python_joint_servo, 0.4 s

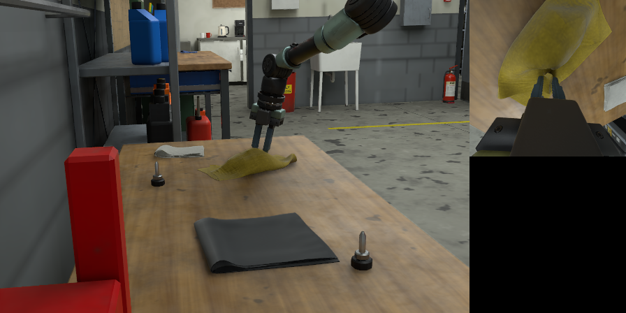R joints -56 71 135 126 -37 -58 -126, 303 -95 768, 13 -18 -97, 58 -78 22, 17. Torso joints 629. Camera 1037 1028 1104, -49 -84 -24, -86 51 -3
arm.servo_j([-0.984, 1.244, 2.365, 2.196, -0.653, -1.015, -2.200])
arm.gripper.move(0.017)
torso.move(0.629)

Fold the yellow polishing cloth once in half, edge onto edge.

arm.servo_j([-1.175, 1.241, 2.488, 2.232, -0.429, -0.822, -2.190])
arm.gripper.move(0.011)
